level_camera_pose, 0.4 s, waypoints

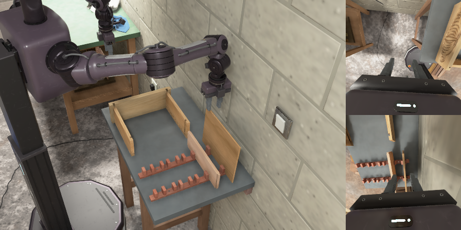R 170 1016 1180, -3 100 -1, 91 3 42, 36. L -318 1046 1634, 0 100 0, 41 0 -91, 50. Base. Camera 1286, 0 67 74, 100 0 0
R542754545497600499591503542036 L421762658500600500541500409050 B500500500

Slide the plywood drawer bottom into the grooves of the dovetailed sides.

R552755528498600499591503542036
